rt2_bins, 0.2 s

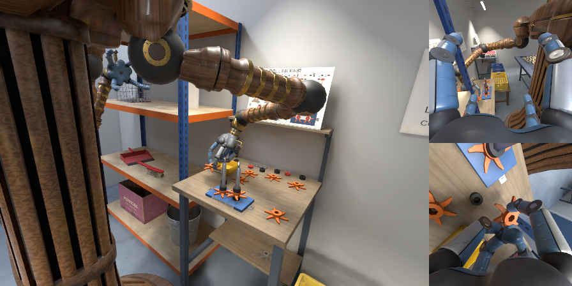R 548 -58 99, -39 24 -89, -18 93 33, 0, tips 0 23 146, 36 -4 180, 0 36 180, 27 1 109. L 300 304 550, -6 -100 5, -74 7 67, 195, tips 0 110 179, 110 0 179, 0 -110 179, -110 0 179. Base. Camera -200 -653 495, 74 61 -28, 65 -76 4

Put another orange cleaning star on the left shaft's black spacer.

0 125 117 152 128 128 169 255 128 128 128 128 128 128 128 128 128 128 128 128 128 128 128 128 128 128 0 128 128 128 128 128 128 128 128 128 128 128 128 128 128 128
